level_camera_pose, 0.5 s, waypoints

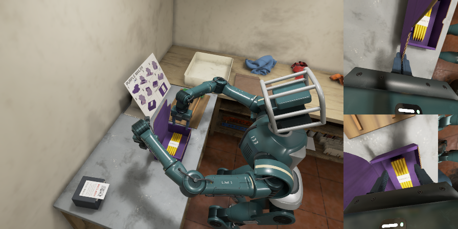R 75 904 869, -1 100 0, 92 1 -40, 70. L -85 857 675, 12 95 30, 94 -2 -33, 2. Base. Camera 1803, 2 69 73, 100 -3 0
R519726467499600500592501460070 L479714419512595530594498467002 B500500500

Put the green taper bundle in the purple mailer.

R534726509500600500554500416070 L479714419512595530594498467000
